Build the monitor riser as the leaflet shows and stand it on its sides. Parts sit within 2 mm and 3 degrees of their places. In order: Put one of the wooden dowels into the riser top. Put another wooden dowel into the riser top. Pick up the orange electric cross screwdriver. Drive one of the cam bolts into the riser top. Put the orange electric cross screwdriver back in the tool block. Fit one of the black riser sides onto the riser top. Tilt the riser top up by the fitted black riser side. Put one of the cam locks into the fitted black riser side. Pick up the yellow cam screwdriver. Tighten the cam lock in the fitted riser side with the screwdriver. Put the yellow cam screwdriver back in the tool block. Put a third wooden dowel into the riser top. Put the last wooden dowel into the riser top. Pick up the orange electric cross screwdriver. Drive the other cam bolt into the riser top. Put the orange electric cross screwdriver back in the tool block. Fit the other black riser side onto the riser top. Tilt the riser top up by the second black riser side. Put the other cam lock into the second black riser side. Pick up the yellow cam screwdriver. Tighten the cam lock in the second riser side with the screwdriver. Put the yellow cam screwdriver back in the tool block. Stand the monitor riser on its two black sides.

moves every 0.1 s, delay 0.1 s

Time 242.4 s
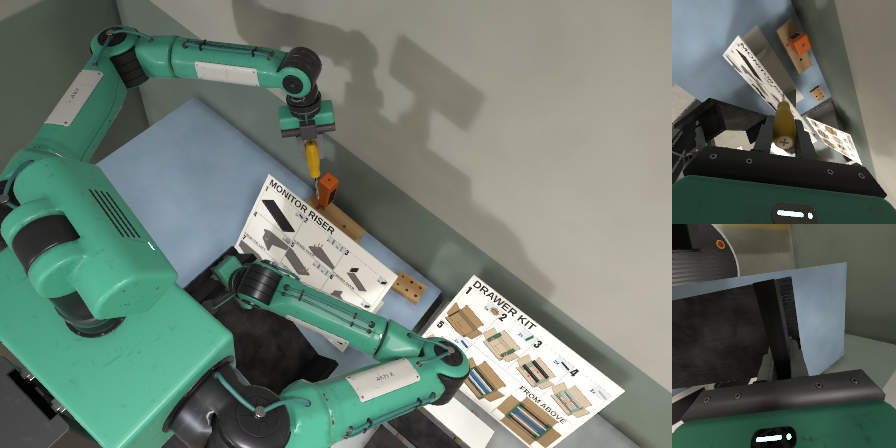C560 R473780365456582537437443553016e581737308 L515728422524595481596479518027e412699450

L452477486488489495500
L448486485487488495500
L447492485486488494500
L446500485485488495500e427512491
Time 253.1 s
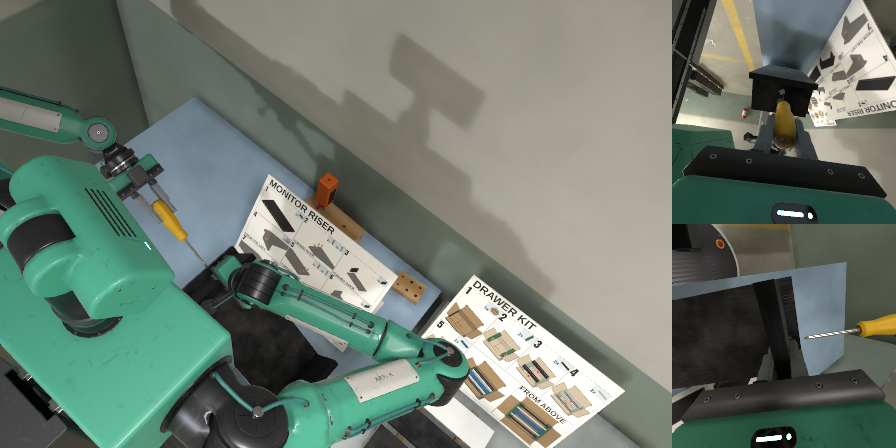C560 R472780365456582537437443553016e581737307 L442758392565555447564499577027e320696413

hold
L503501495
L505503492500501501500
L506503492
L506503493500500501500
L505503493
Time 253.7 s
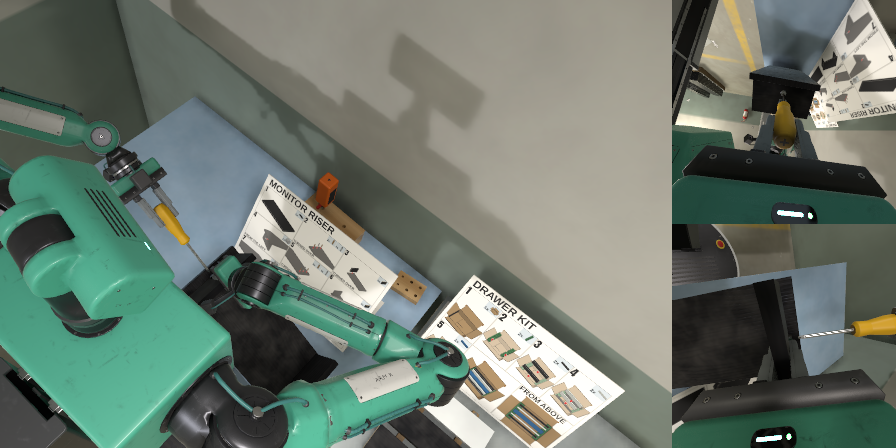C560 R472780365456582537437443553016e581737307 L444760390564555446565500576027e322698415

L504502494
L504502495
L504502496
R499497499 L503502496
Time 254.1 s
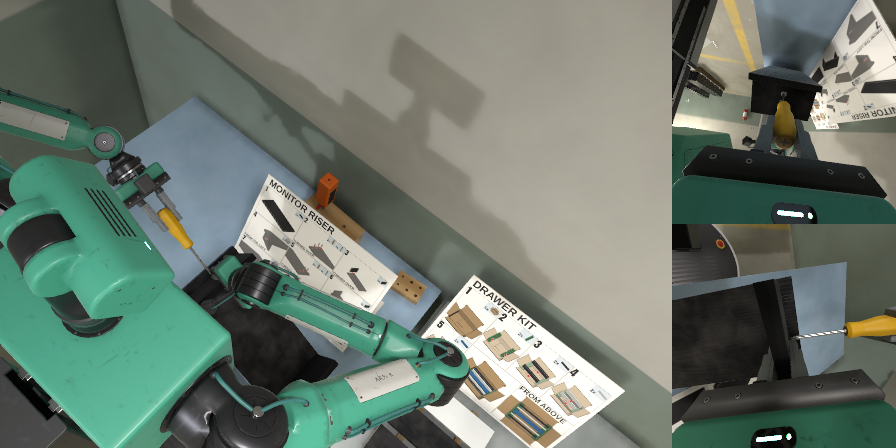C560 R473780365456582537437443553016e581737307 L446761389563556446564501576027e324701417

R498496500 L503502496
R497495501 L503502495500500500500
R496494502 L503502495
R495493502 L504503494
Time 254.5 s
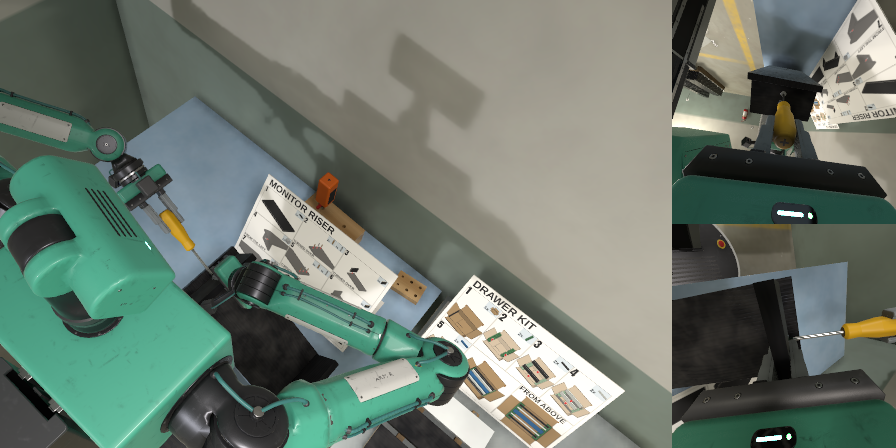C560 R473780365457583536437444553016e581737308 L447762388563555446564501577027e324701418

R495492503 L505503493502502498500
L505503493512512488500
L504503492523522478500
R494491502 L504504492529527473500
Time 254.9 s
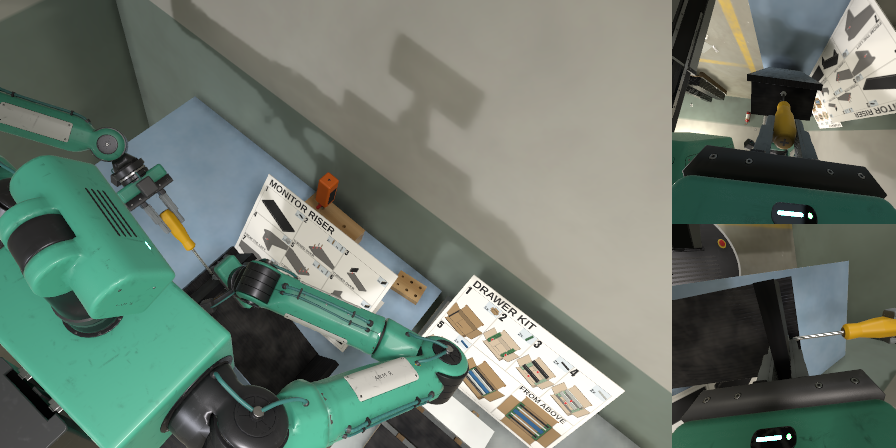C560 R473781366457583536437444553016e581737308 L447762388563556446572484567027e325702418

L504504492530528472500
L504503493530529472500
L504503493531529472500
L504504493531529471500
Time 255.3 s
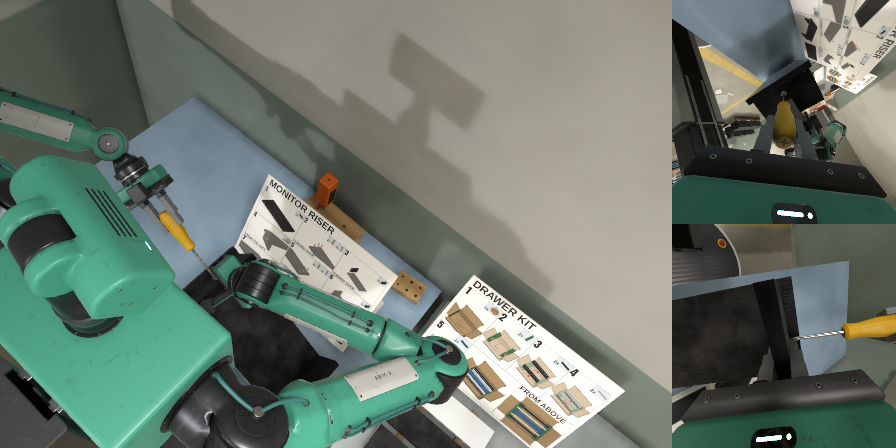C560 R473781365458583536437444553016e581737308 L447762388561556445577440524027e325702418

L504504493531529471500
L505504494531529471500
L505504494531528471500
L505504493531528471500
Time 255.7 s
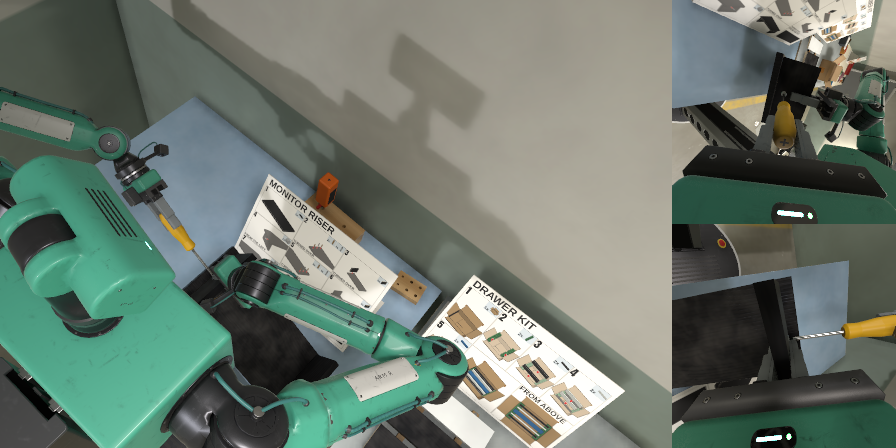C560 R473781365458583536437444553016e581737308 L447762388560558444538419456027e325703419

L504503493531529471500
L504503493531529472500
L505503493530529472500
L504504493530529472500
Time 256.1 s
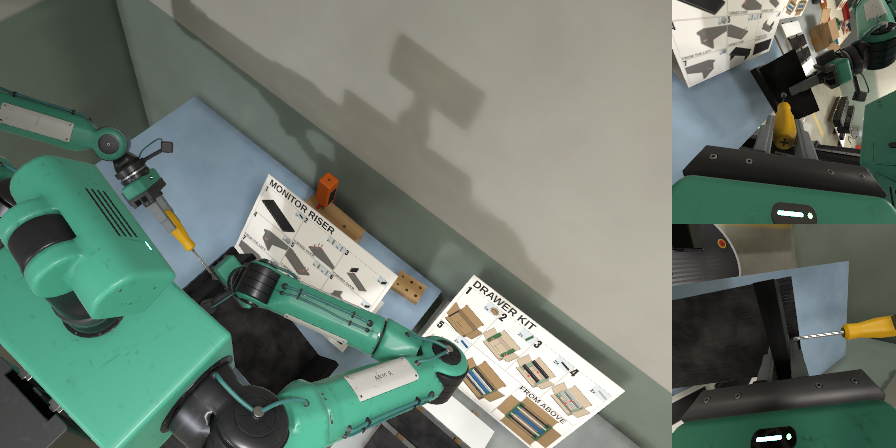C560 R473781365457583536437444553016e581737308 L447762388560559446482444419027e325703419

L504504493529528473500
L504504493522520480500
L504503493514513487500
L504503493510509491500
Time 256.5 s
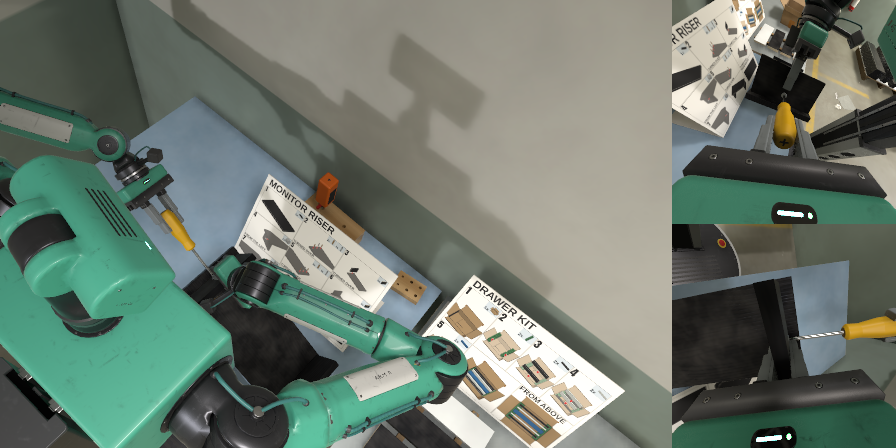C560 R473781366458583536437444554016e581737308 L447762388560560447445484418027e325703419

L504503493510509491500
L504504493509509491500
L504504493510509491500
L504503493510510491500
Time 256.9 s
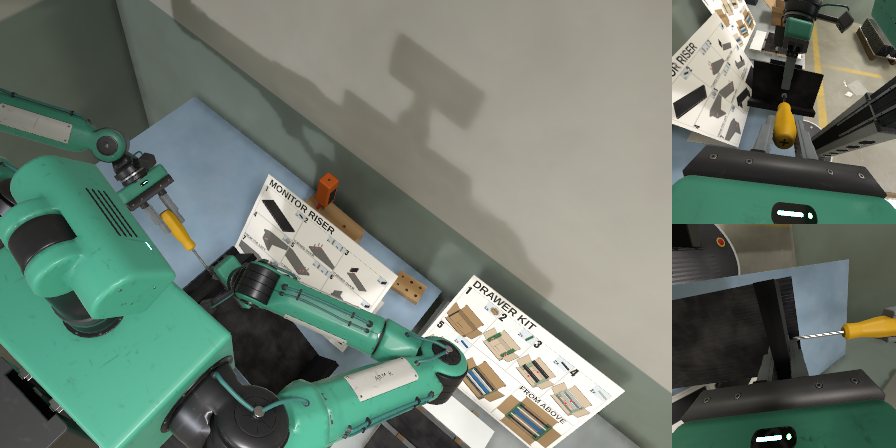C560 R473781366458583537437444554016e580737308 L447762388561560448434501424027e325702418

L504503493510510491500
hold
L502502495503502497500
hold
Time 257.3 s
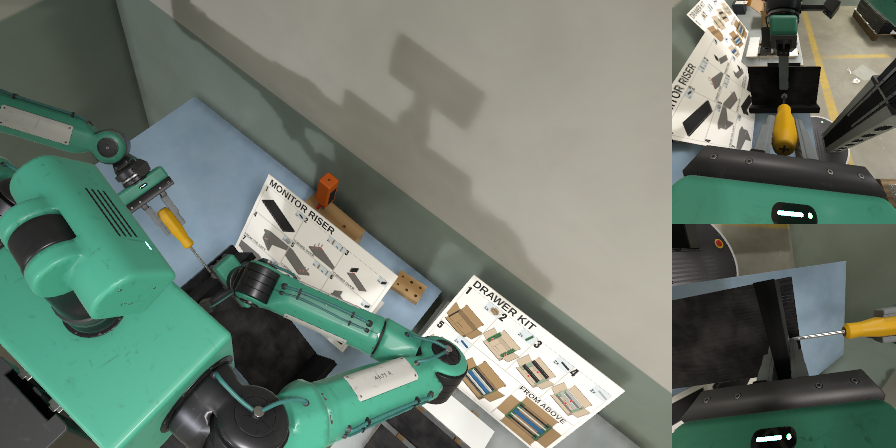C560 R472780366456582537437443553016e580737308 L447763388561560448428515433028e325703419

hold
hold
hold
L502500498
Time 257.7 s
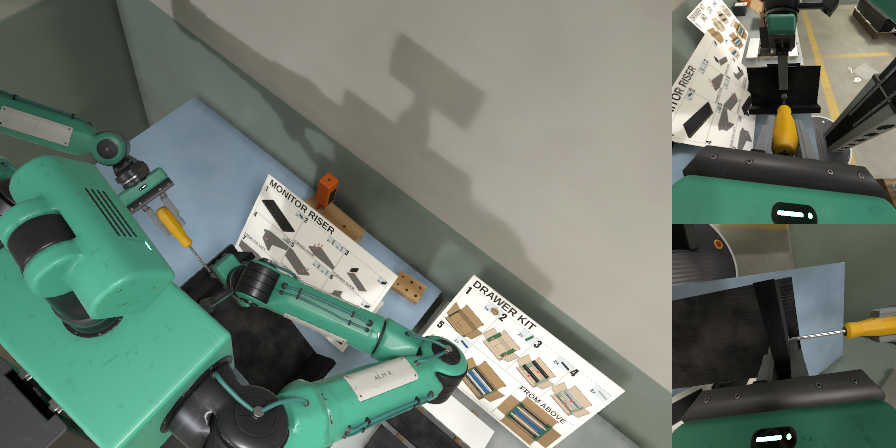C560 R472780366456582537438442553016e581737308 L447763387561559448427516433027e325703419

hold
hold
hold
hold
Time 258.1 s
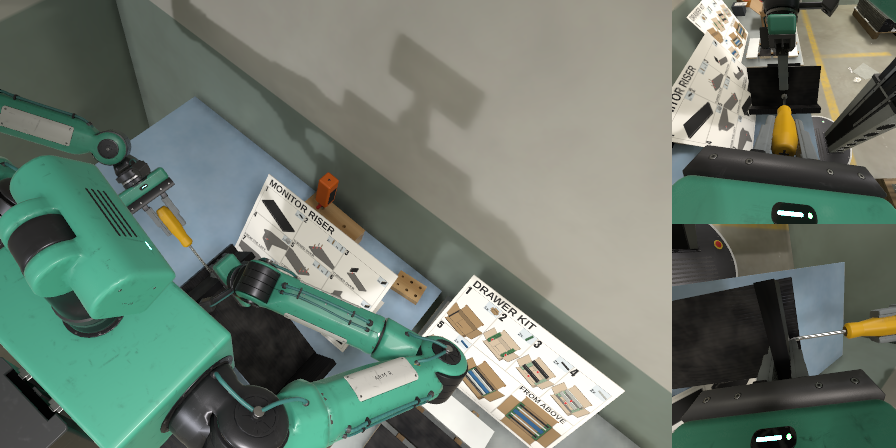C560 R471779366456582537438442553016e580737308 L448763387561559448427516433027e325704419

hold
hold
L501500497
hold
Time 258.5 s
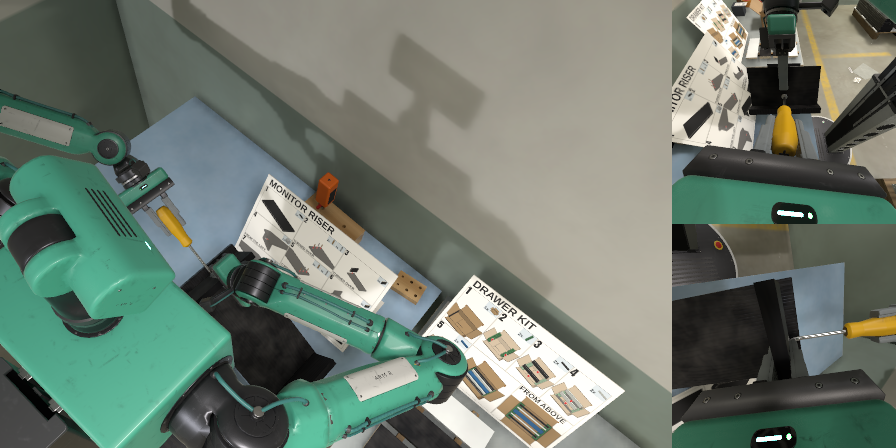C560 R471779366455582537438442553016e581737308 L448763387561559448427516433027e325704419

hold
hold
hold
L501500498505505496500
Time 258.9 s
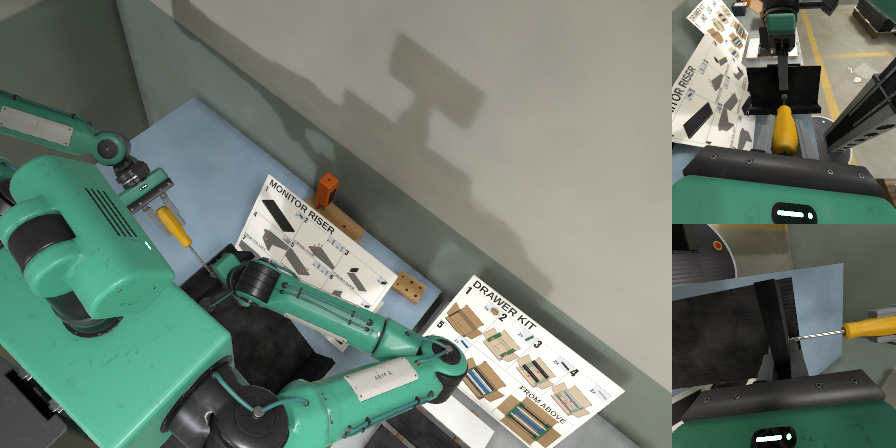C560 R471779366456582537438442553016e581737308 L448763387561559448427517433027e325703419

L501500498509508492500
L501500498507506494500
hold
hold
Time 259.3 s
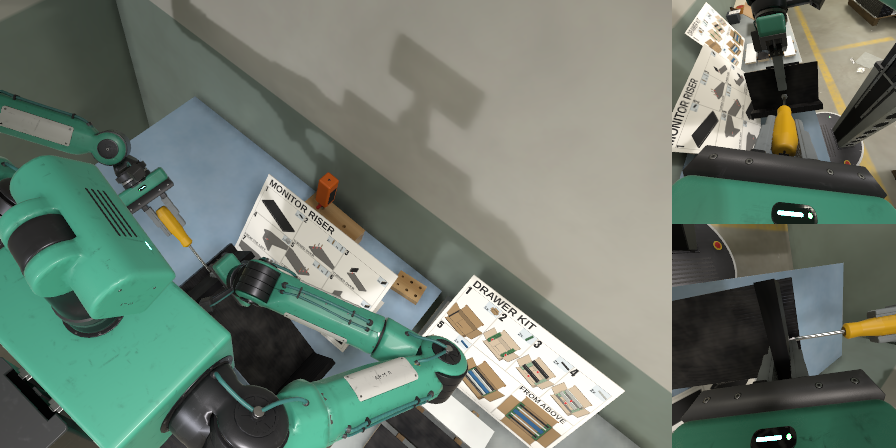C560 R471779366455582537438442553016e581737308 L448763388561559448424527441027e325704419

hold
L501500497505504496500
L501500497509508492500
L501500498507506494500
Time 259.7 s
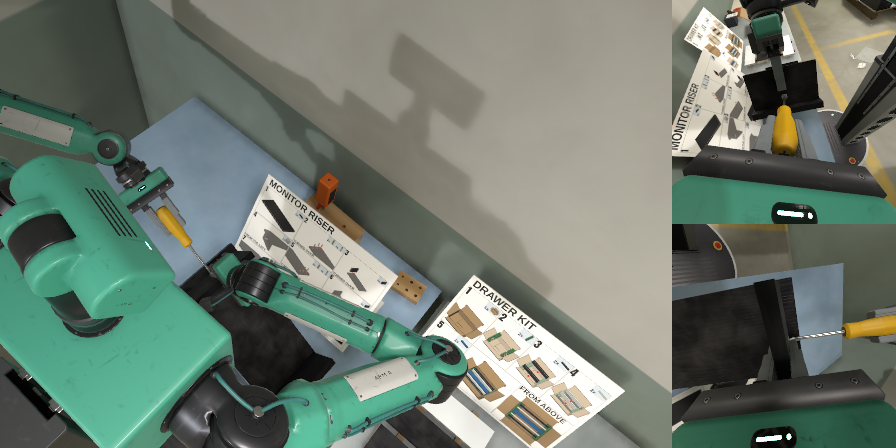C560 R471779366455582537438442553016e581737308 L448763387561559448422533446027e325704419

L501500498503502498500
hold
hold
hold
L501500498505504495500
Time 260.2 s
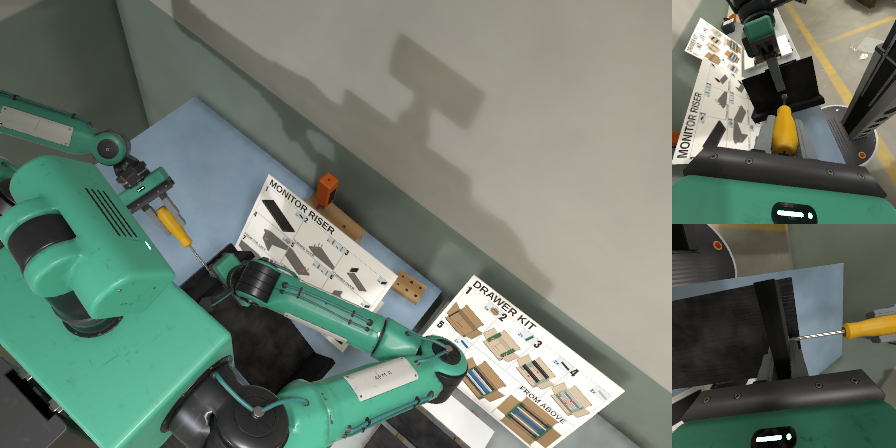C560 R471779366455582537438442553016e581737308 L448763388561559448422538451027e325704419

L501500498509508492500
L501500498507506494500
hold
L501500498501500499500
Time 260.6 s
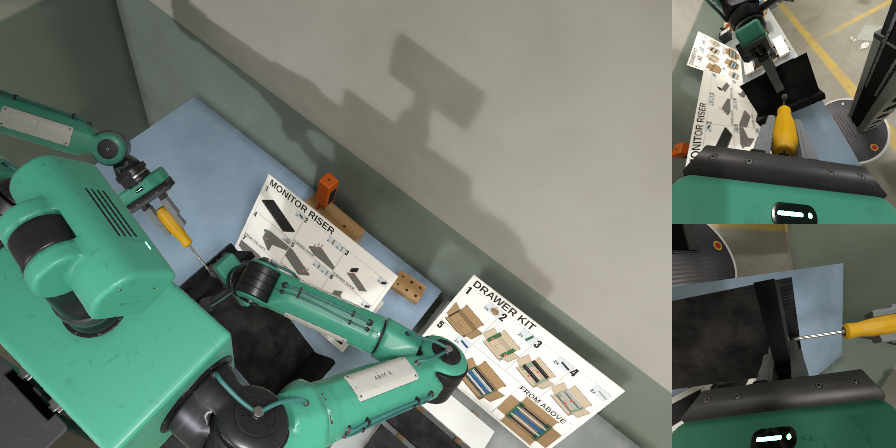C560 R471779366455582537438442553016e581737308 L448763388562559448421547460027e325703419

hold
hold
L501500498505504496500
L501500498509508492500
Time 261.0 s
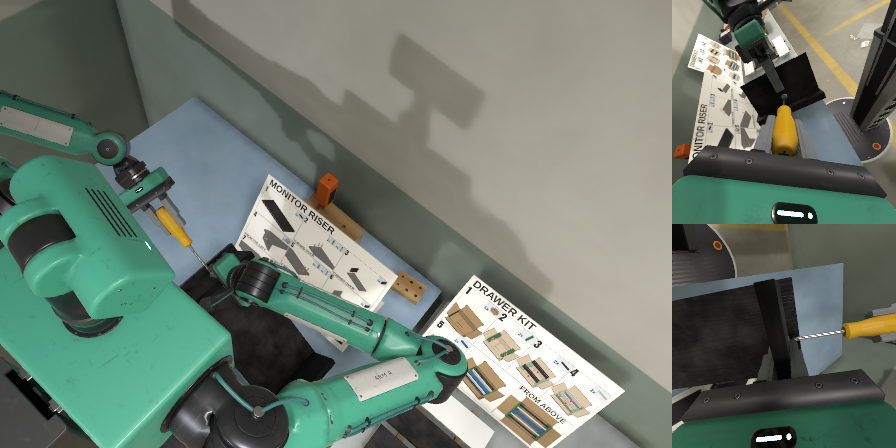C560 R471779366455581537438442553016e581737308 L448763388562559448421549462027e325703419

L501500498508506494500
hold
hold
hold
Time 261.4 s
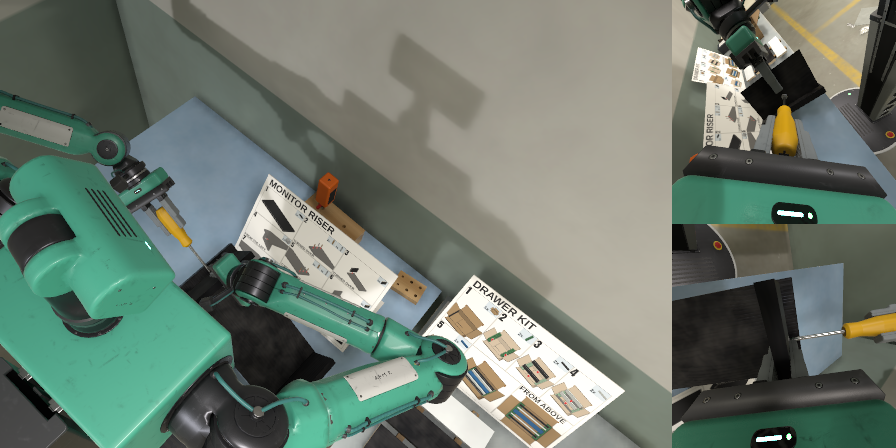C560 R471779366455582537438442553016e580737308 L448763387562559448422557472027e325703419

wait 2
L501500498505504496500
L501500498509507492500
L501500498507506494500
hold
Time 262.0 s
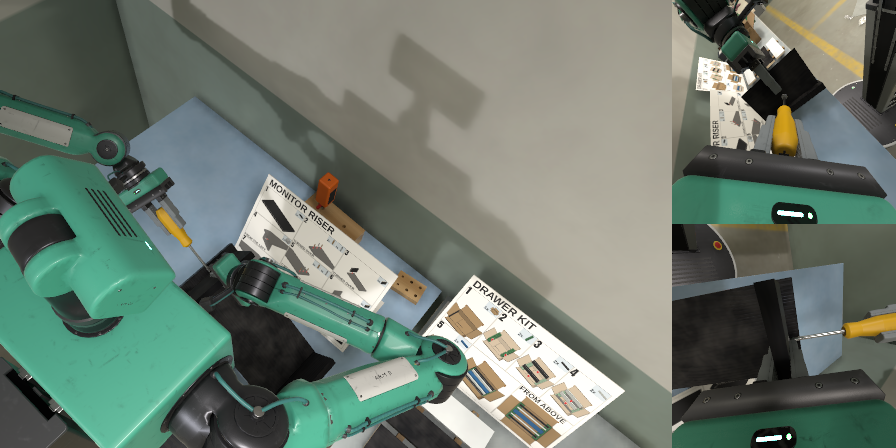C560 R471779366455581537438442553016e581737308 L448763387562559448425564482027e325703419

hold
hold
L499499499
L498497501499497502500
L498496502488487511500
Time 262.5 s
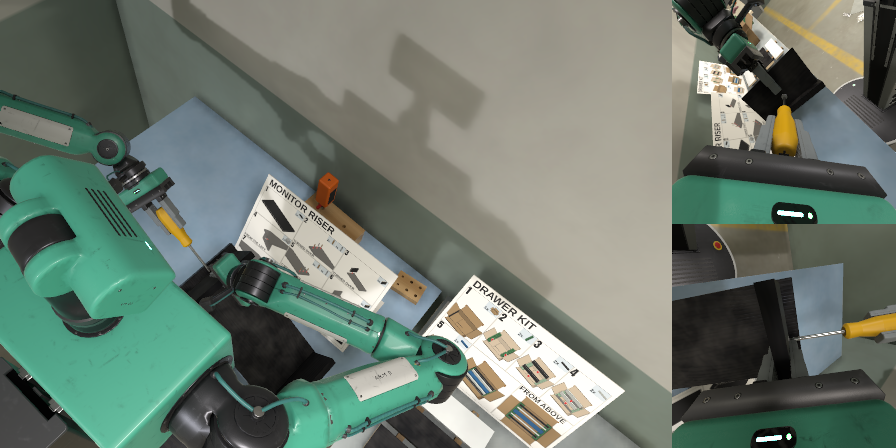C560 R471779366455581537438442552016e580737309 L448763388562559448425564483027e325703419

L498497503476477522500
L499498501470472527500
L500498499470472528500
L500499498469471528500
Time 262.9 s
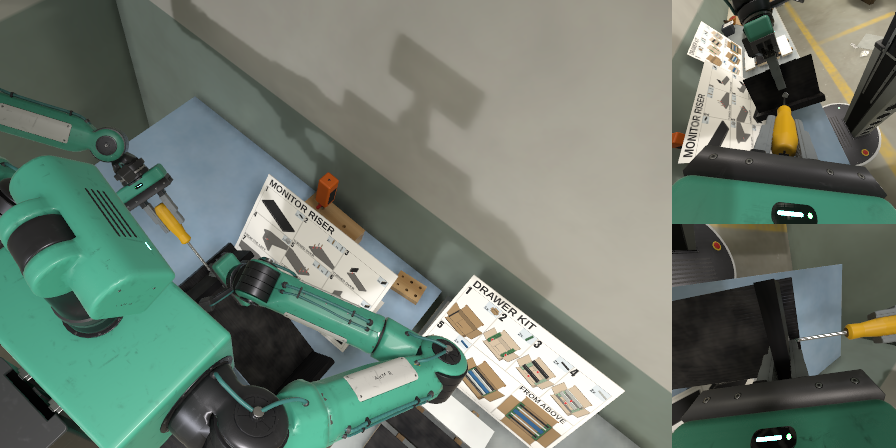C560 R471779366455581537438442552016e580737309 L447762389561559448424526440027e325702418

L500499498469471528500
R501498498501500499500 L500499499469471528500
L500499499469472528500
L500500499469472527500
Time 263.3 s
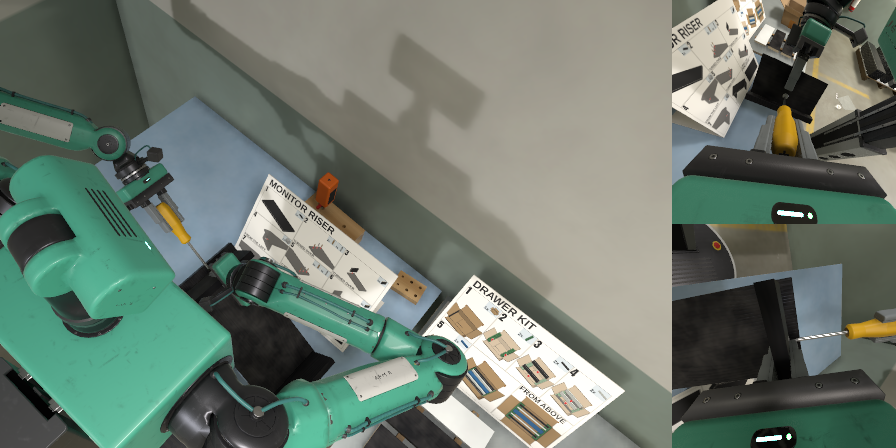C560 R471779366455581537438442552016e580737309 L447762389560560447452473416027e325703419

L500500499469471528500
L500500498469471528500
L500499498469471528500
L499499498469471528500
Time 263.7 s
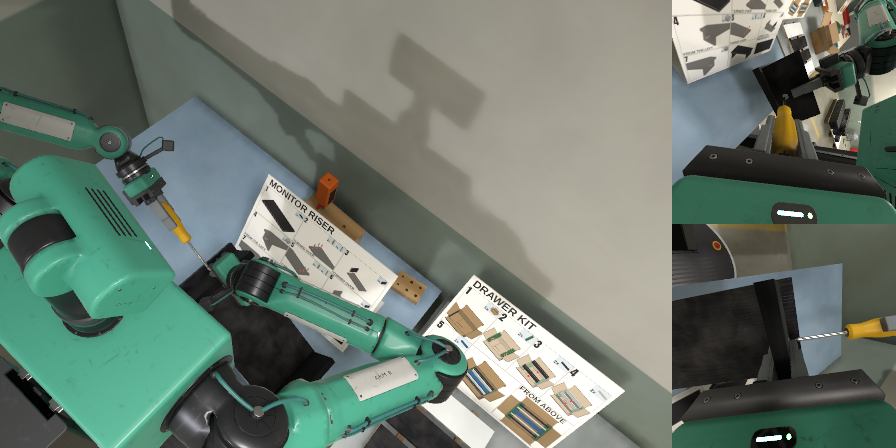C560 R471779367455581537438442552016e581737309 L447763389560558445514424436027e325703419

L499500498471473526500
L500500498481483517500
L500499498493493506500
hold
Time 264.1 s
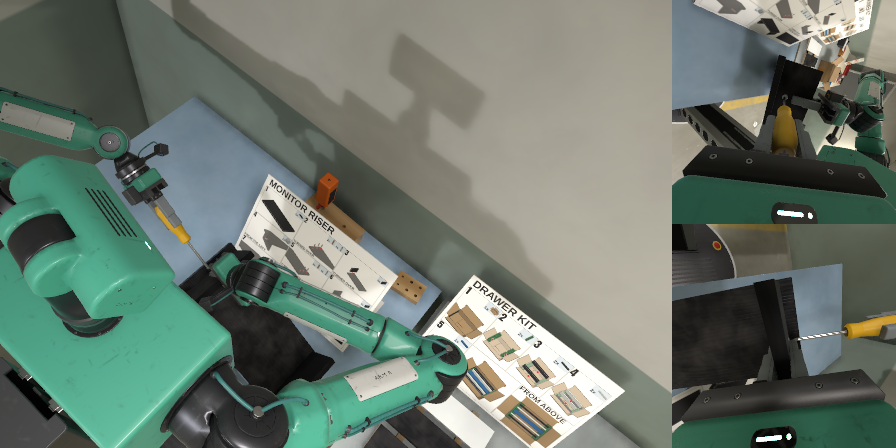C560 R471779366455581537438442552016e581737309 L446763389561557444552419473027e325703419

hold
hold
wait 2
L500498497
hold
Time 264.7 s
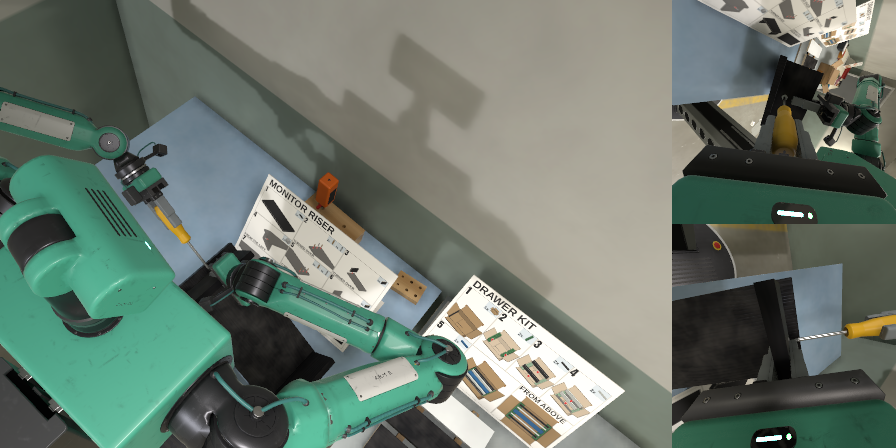C560 R471779367455581537438442552016e581737309 L446763389561556445552419475027e325703418

L500499498500500501500
hold
L500499498500500500500
L501500496
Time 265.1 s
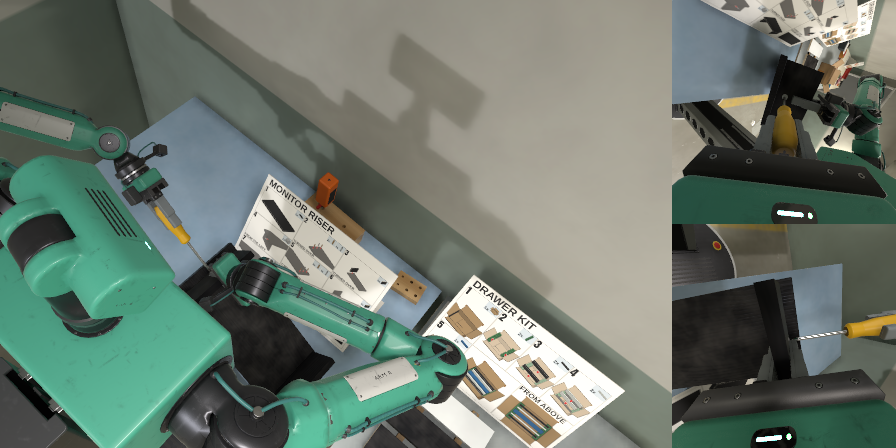C560 R471779367455581537438442552016e581737309 L446763389561557444553419475027e325703418

L503502494
L505504492
L506505492
L505504493
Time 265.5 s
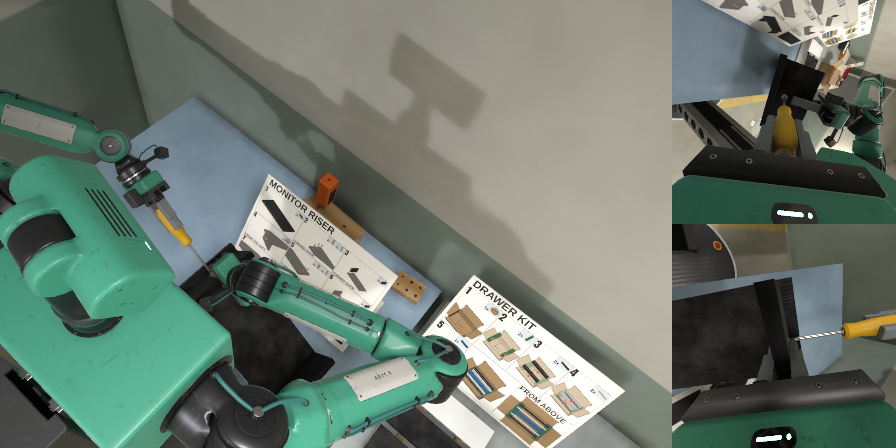C560 R471779366456582537438442553016e581737308 L448764387561557444553419475027e326706420

hold
hold
hold
hold
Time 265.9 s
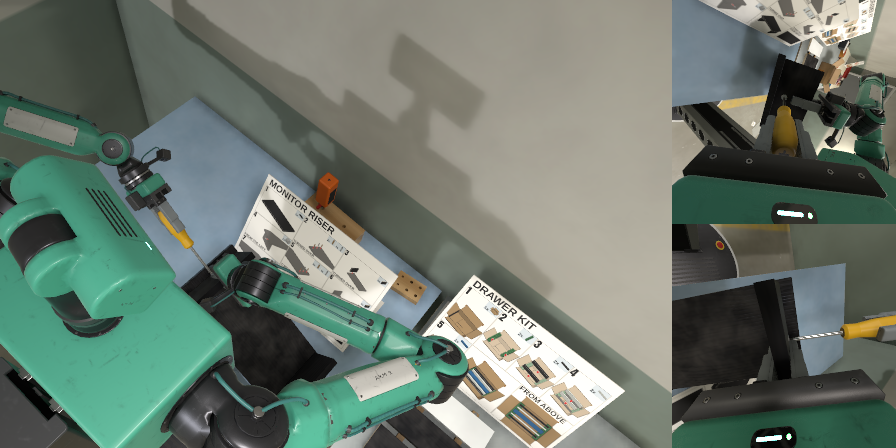C560 R472780366456582536437443553016e581737308 L448764387561557445552419474027e326706420

L503502495
L503502495500500500500
L503502496501501499500
L502502496501501499500
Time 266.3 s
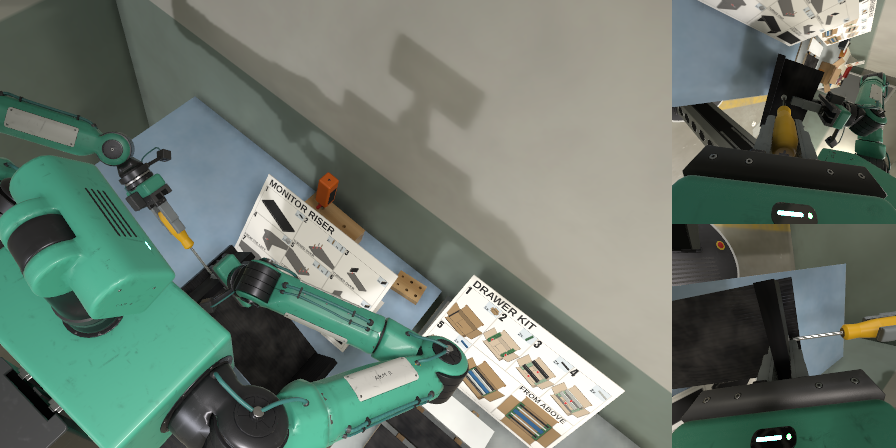C560 R472780366456582536437443552016e581736308 L448765387561557445551419473027e327706420

L502502495502502498500
L502502495503502497500
L502502494503503497500
L503502495503503498500
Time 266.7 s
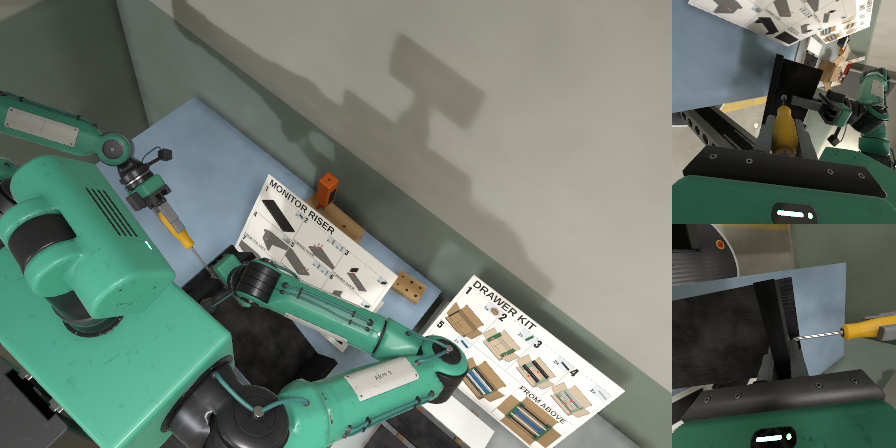C560 R472780366456582536437443553016e581737308 L449765387561557445548418469027e326706420

L503501495503503498500
L503502495503503497500
L502502495503503497500
L502502495503503497500
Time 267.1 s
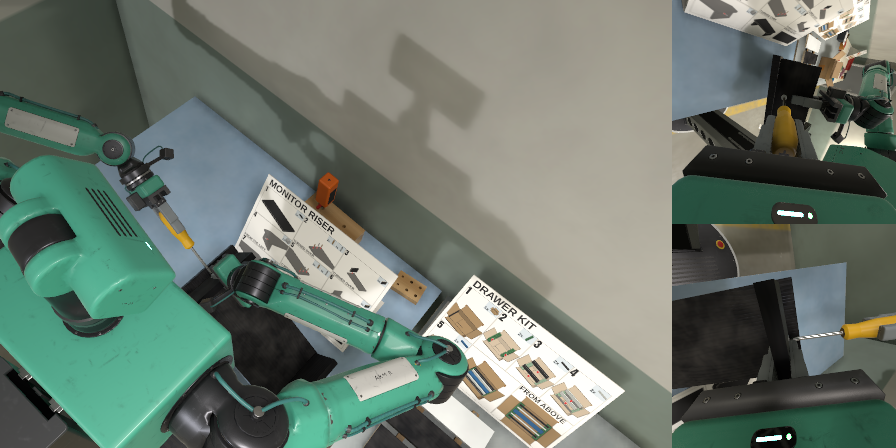C560 R472780366456582536437443553016e581737308 L449765387561557445543418463027e327706420

L502502495503503497500
L502502495503503498500
R500498498501500501500 L500499498500500500500
hold
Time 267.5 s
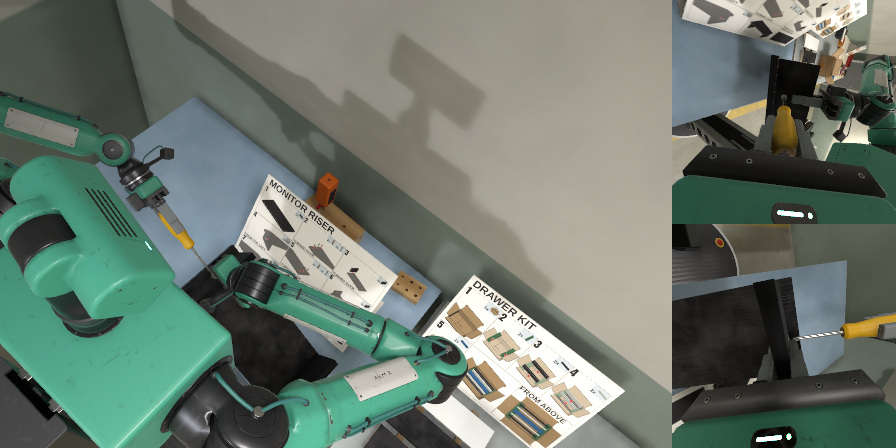C560 R472780366457582537437443553016e581737308 L449765387561557445541418460027e327706420

hold
hold
L500499498500500500500
hold
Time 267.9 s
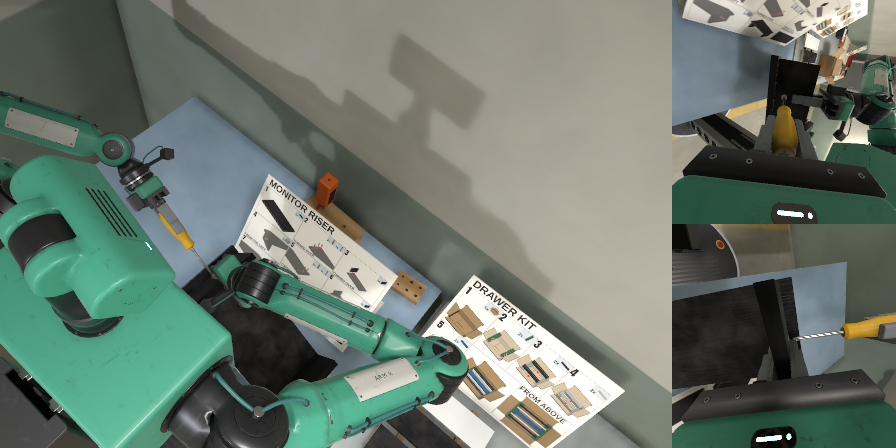C560 R472780366456582536437443553016e581737308 L449765387561557445541418461027e327707420

hold
L498496501
L495494503
L491491506
L489487509
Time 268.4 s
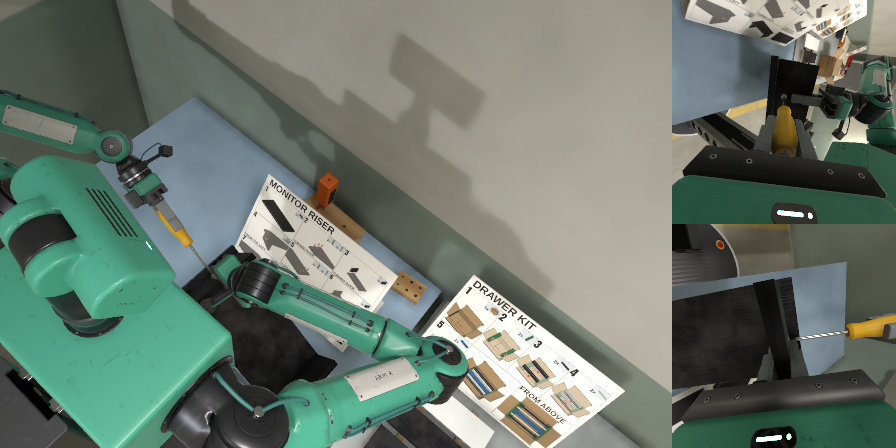C560 R472780366456582536437443553016e581737308 L447763389561557445542418461027e325703418

L489476516502500500500
L493467522504501501500
L510463520507503502500
L529464514509504503500
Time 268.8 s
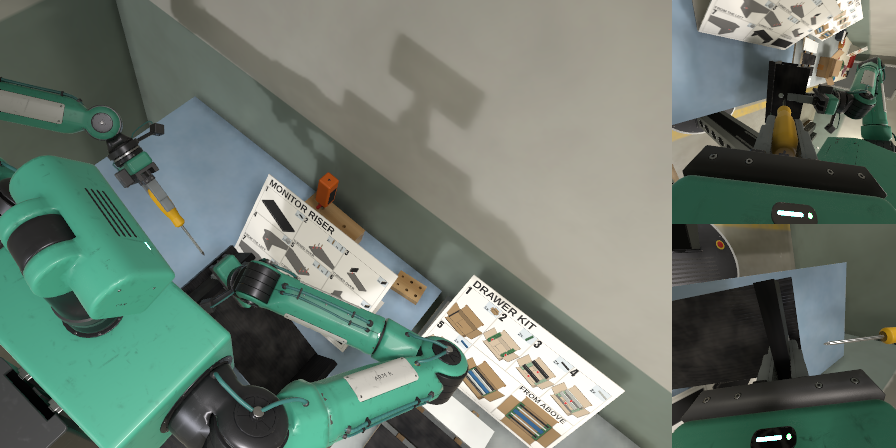C560 R472780366456582537437443553016e581737308 L445751397559561447542421455027e323697416

L539465511510505503500
L541465511510505503500
L541465511511505503500
L541467510511505503500e567521538
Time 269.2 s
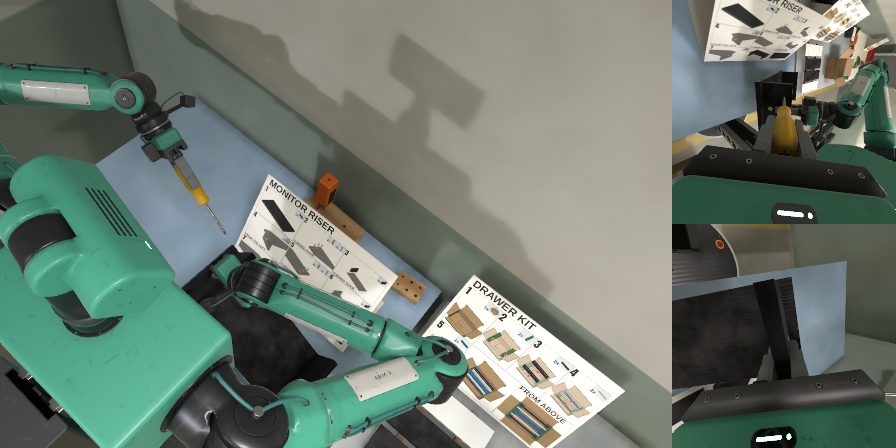C560 R472780366457582537437443553016e581737308 L461736403551572453543431441027e343714432

L543469510511505504500
L545473512512506504500
L548480513512507505500
L549486513512507505500
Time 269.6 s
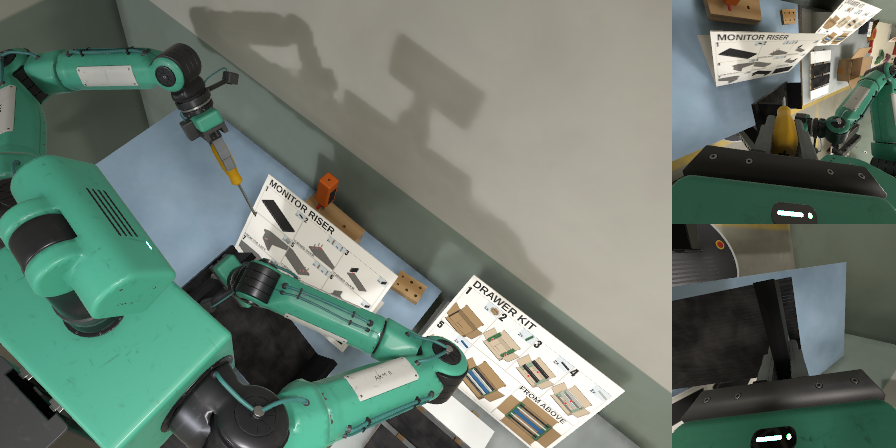C560 R472780366456582537437443553016e581737308 L480725410542582461541445427027e374717446

L550492514512507505500
L550497514512507505500
L549505514512508506500
L549513514512508506500
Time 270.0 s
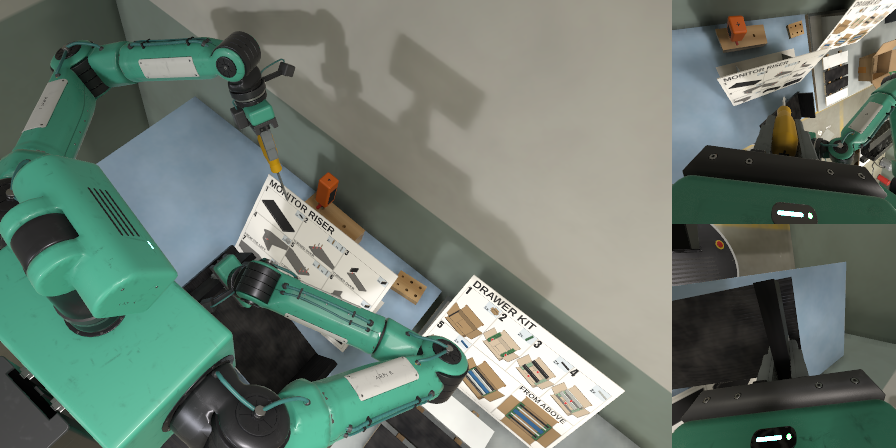C560 R472780366456582536437443553016e581737308 L502724417530591472536462415027e403712450

L546522514511508506500
L543529513510507505500
L537537512508506504500e537502491
L533542511507506504500
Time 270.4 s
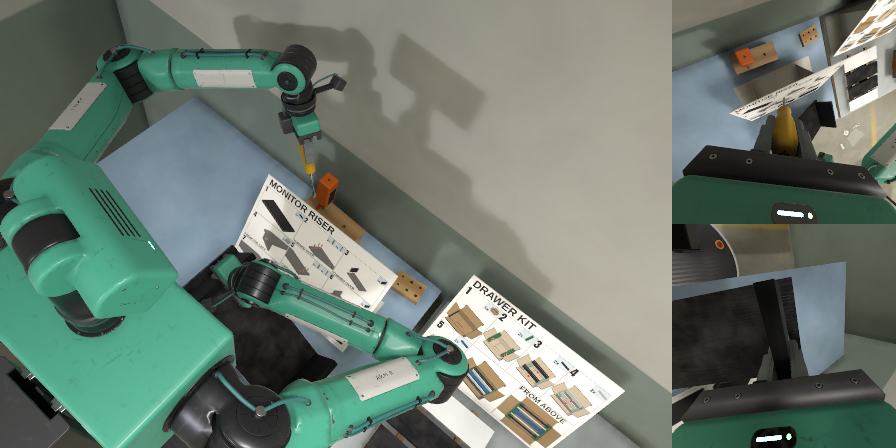C560 R472780366456582537437443553016e581737308 L519734423520596481530476408027e419711448

L529545510507506504500
L528547509506505504500
L527548508506505504500
L527548508506505504500
